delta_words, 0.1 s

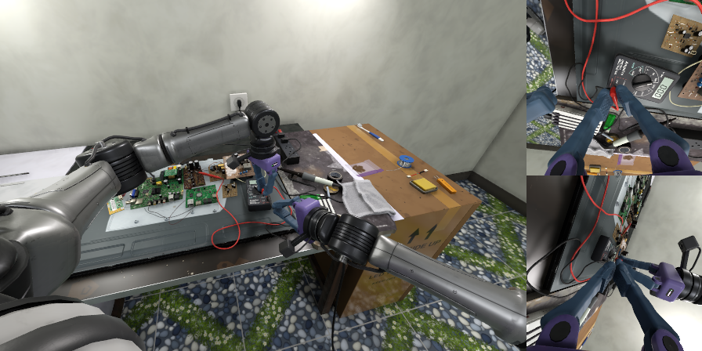R 40 410 404, -56 38 73, -21 -93 32, 0. L 5 421 492, 4 100 0, -63 3 78, 8. Camera 529, 0 61 80, 100 0 0

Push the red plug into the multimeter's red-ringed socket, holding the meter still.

R left 6 down 2 away 8 open 1 L right 3 down 1 away 9 ccw 9 close 8
